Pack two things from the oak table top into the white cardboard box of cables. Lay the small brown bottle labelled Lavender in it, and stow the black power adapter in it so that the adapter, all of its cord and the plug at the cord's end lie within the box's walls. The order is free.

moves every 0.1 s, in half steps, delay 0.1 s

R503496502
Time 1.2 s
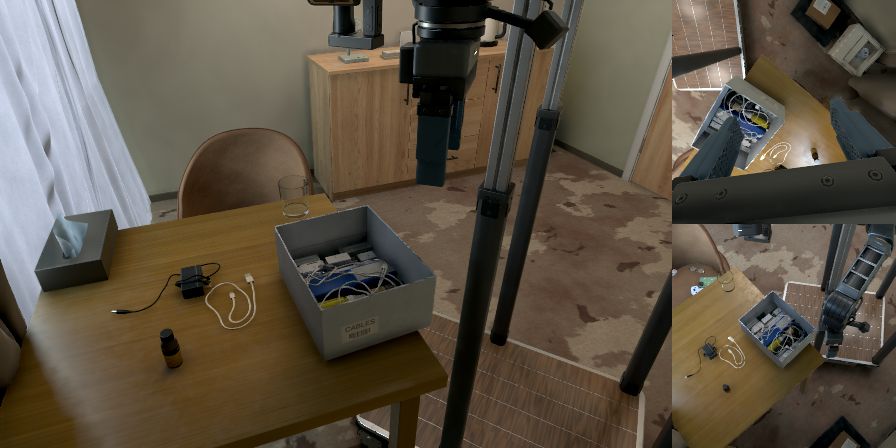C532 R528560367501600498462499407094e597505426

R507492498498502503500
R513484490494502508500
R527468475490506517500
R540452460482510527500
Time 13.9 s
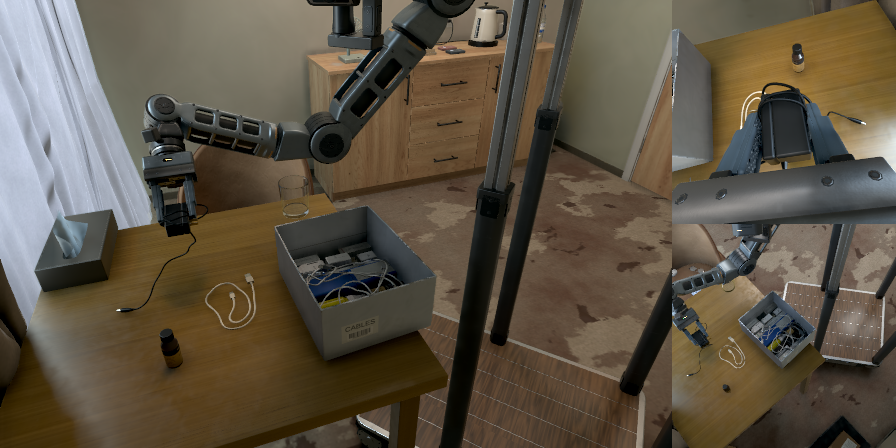C532 R422618439521564426404500473047e494602504

hold
hold
hold
hold
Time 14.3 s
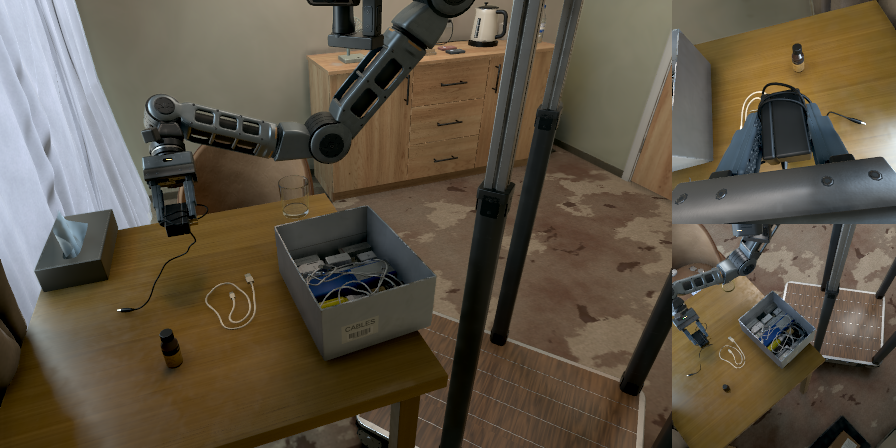C532 R422618439521564426404500473047e494602504

hold
hold
hold
R504486501499498502500
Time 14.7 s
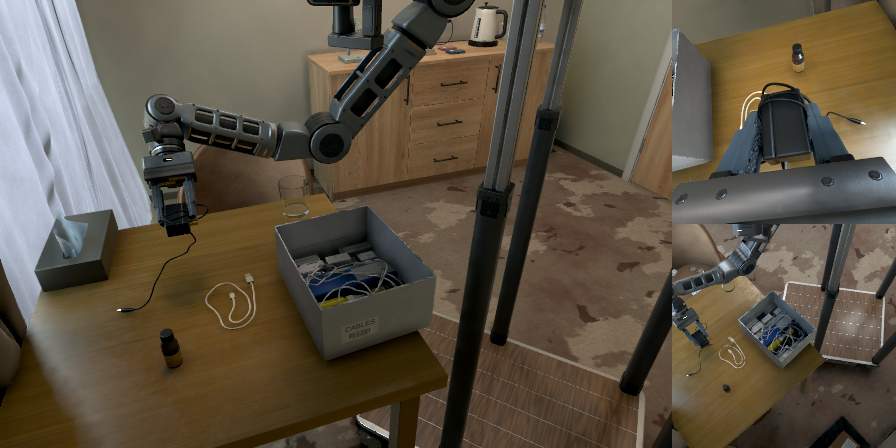C532 R422618439521564426404500473047e494602504

R507474500
R511454498498494499500
R515436496497490498500
R520414497496486499500e475476503
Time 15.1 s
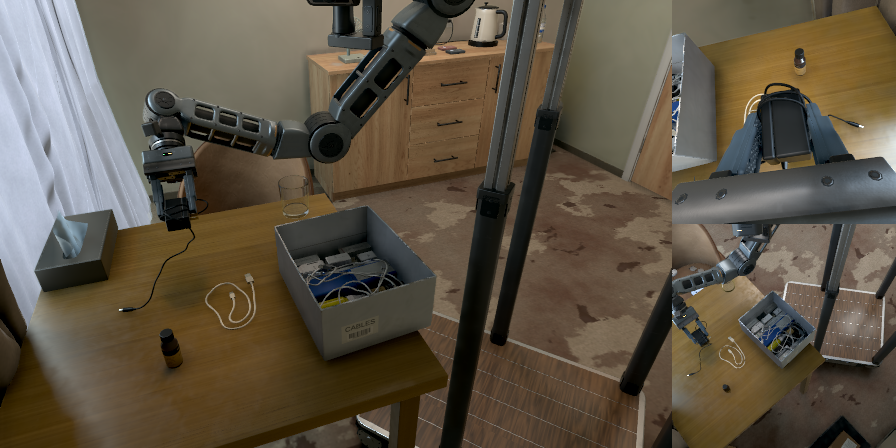C532 R423614439522564426404500471047e494602504

R524400498496486499500e464470521
R526390499497484498500e456462532
R528388499497482498500e452456537
R535386497496482499500e452452537
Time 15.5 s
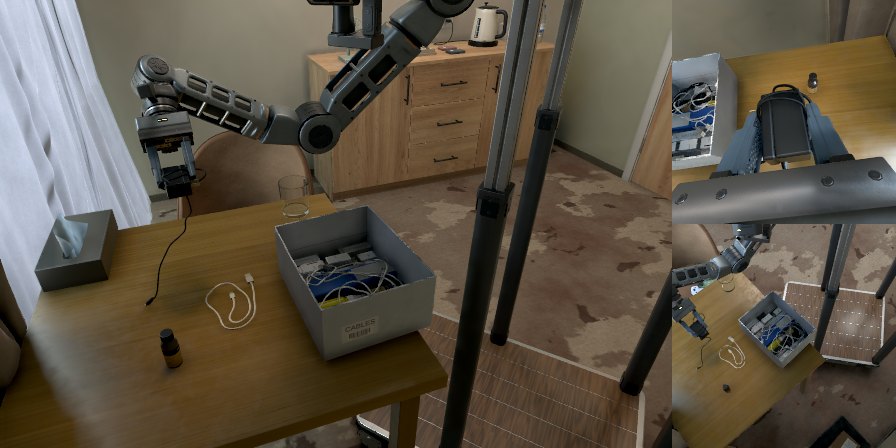C532 R427595438530562427408500462047e487596507

R544390495494480498500e457452537
R559398492494478498500e461456538
R572406492497478498500e468458539
R587422488497478498500e475466539
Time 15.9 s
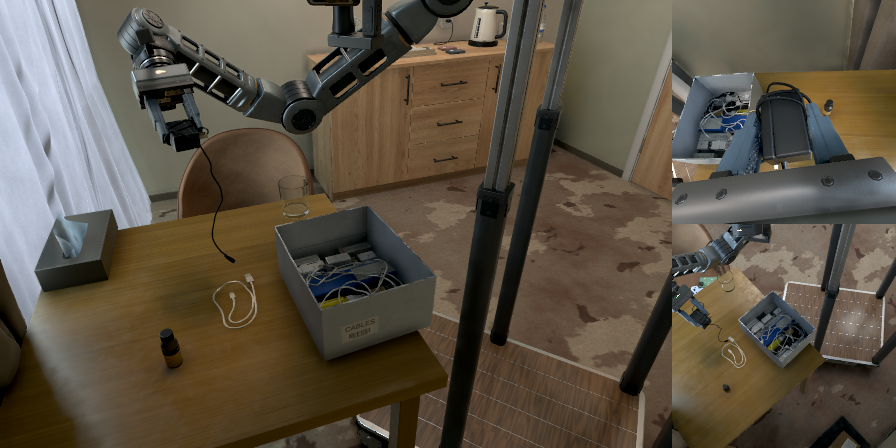C532 R436573437541559431414499449047e478586515

R596436485497478498500e481470541
R606454482497478498500e486476542
R612468482498478499500e489478542
R616482483498480499500e497490528
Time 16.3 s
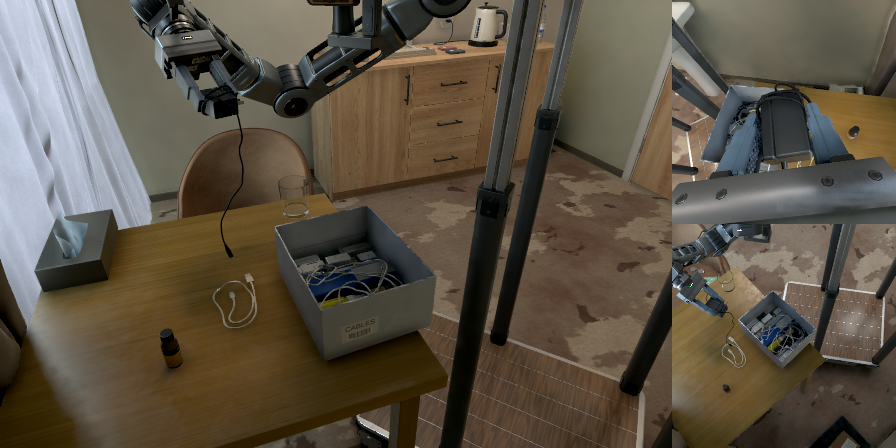C532 R455559434552558437423500436047e473579523

R617490481498480499500e506508505
R616496480498482499500e511520486
R616498480498482499500
R616498483498482499500
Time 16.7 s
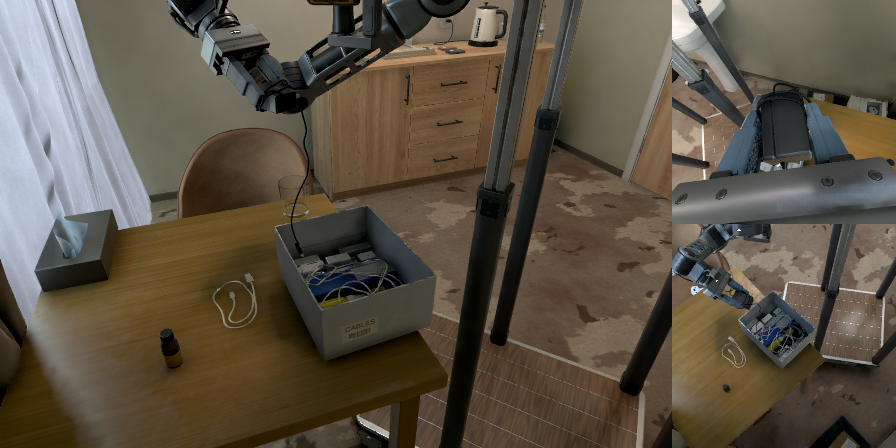C532 R479558430560558445432500426047e474580526

R614502481500484500500
R610508480500486500500
R606514482500490500500
R589516485498494499500
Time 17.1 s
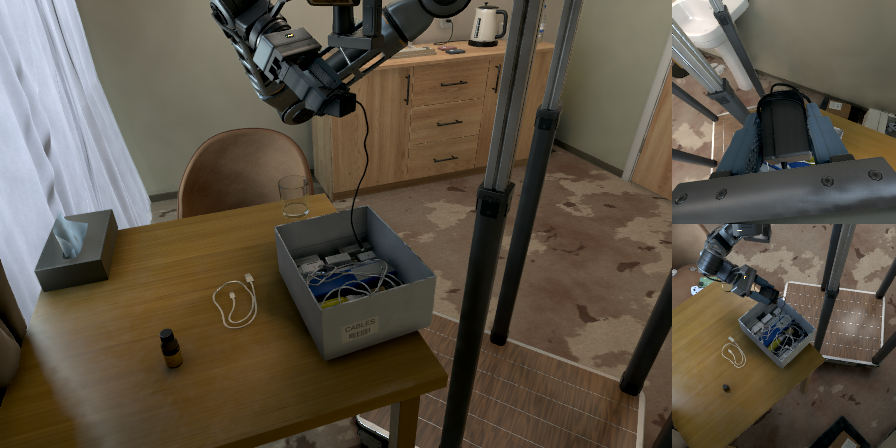C532 R502559426566558452441500419047e477585520

R568516489498496499500
R549512492
R531506496
R514502498
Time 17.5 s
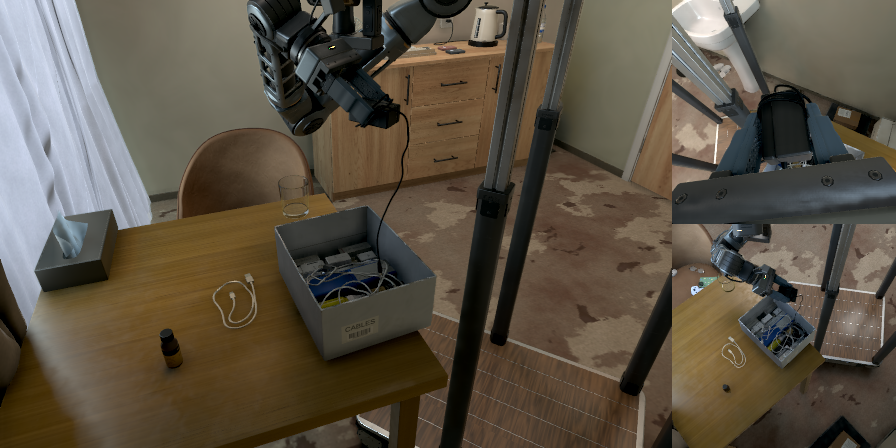C532 R517563424568557454444500417047e481590516

hold
hold
hold
hold
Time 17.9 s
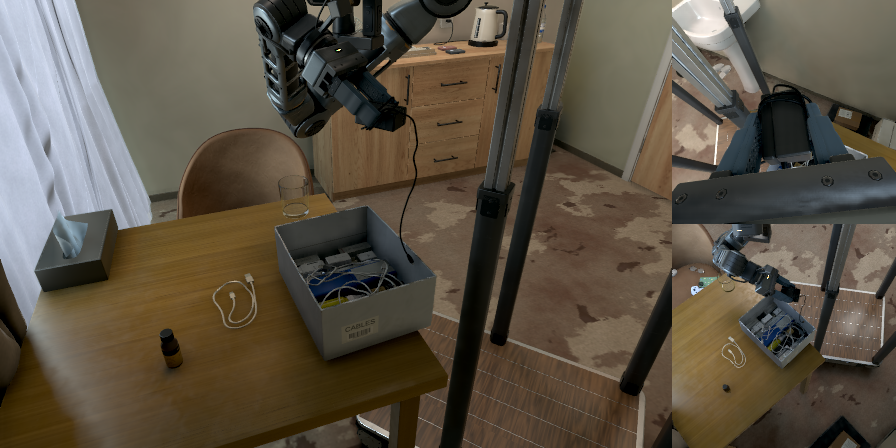C532 R519563423568557454444500417047e481591516

hold
hold
hold
hold
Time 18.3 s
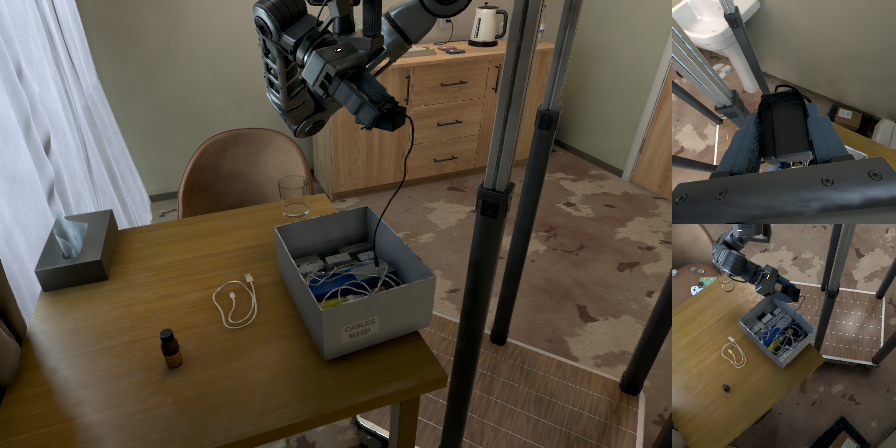C532 R519563423568557453444500417047e481590516

hold
hold
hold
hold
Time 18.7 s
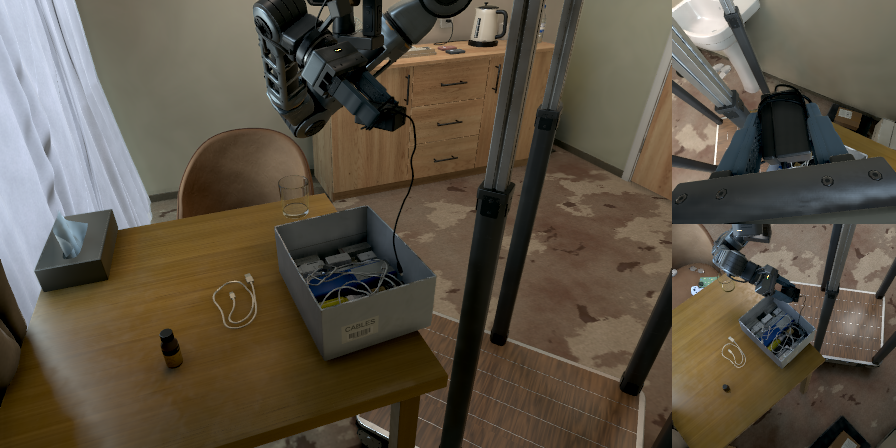C532 R519563423568557453444500417047e481590516

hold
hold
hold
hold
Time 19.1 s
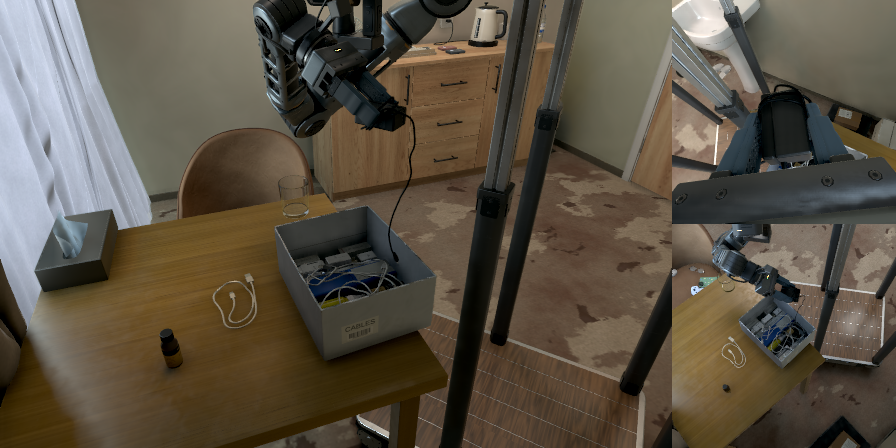C532 R519563423568557453444500417047e481590516

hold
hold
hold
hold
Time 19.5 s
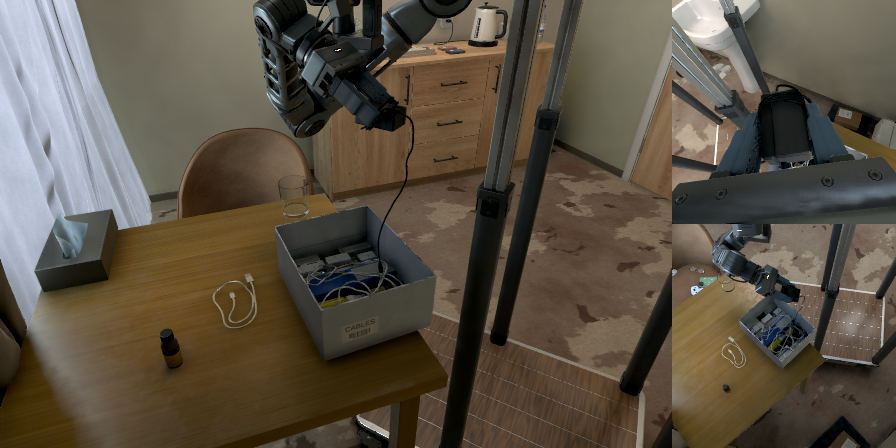C532 R519563423568557453444500417047e481590516

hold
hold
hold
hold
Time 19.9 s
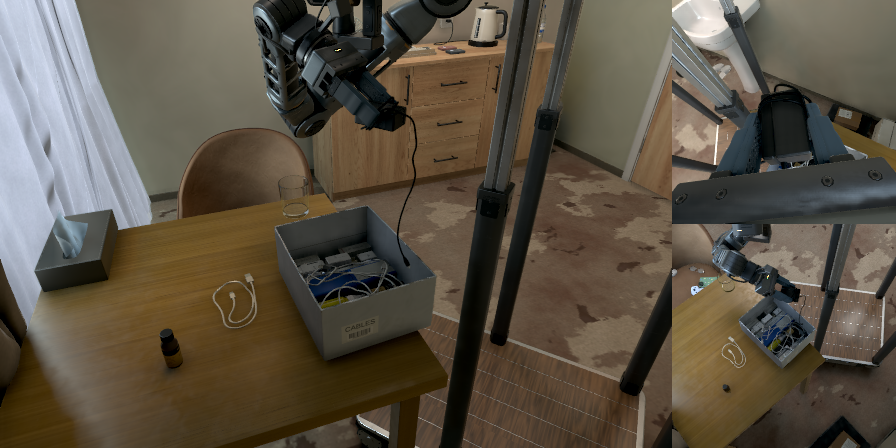C532 R519563423568557453444500417047e481590516

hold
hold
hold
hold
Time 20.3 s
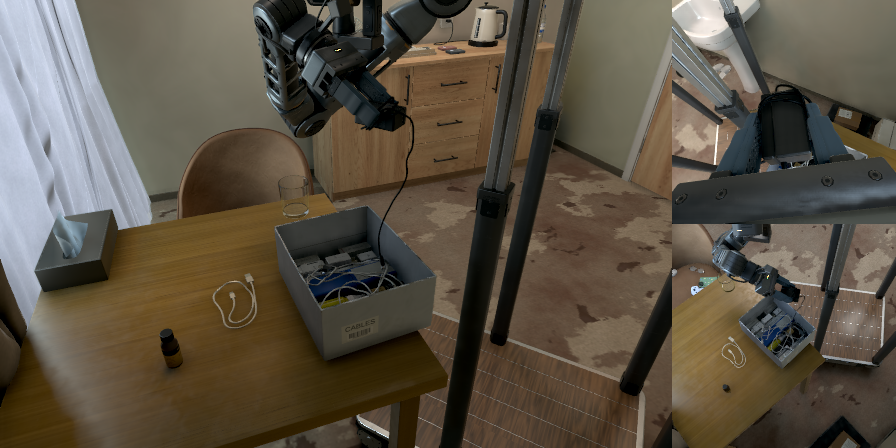C532 R519563423568557453444500417047e481590516

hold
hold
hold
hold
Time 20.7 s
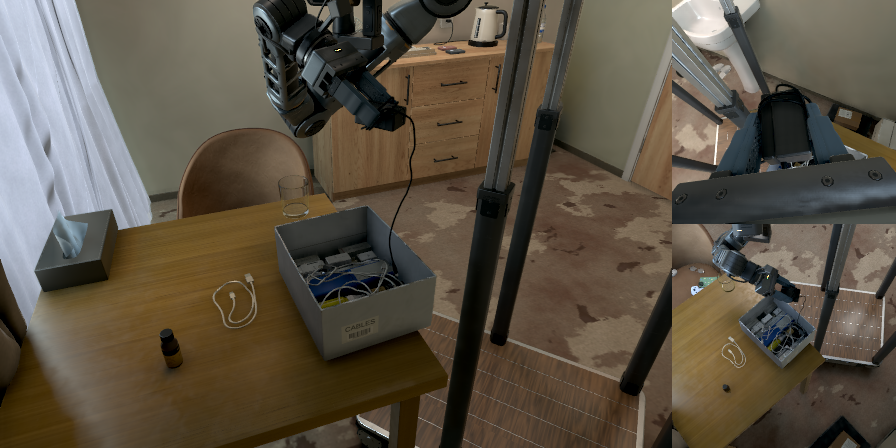C532 R519563423568557453444500417047e481590516

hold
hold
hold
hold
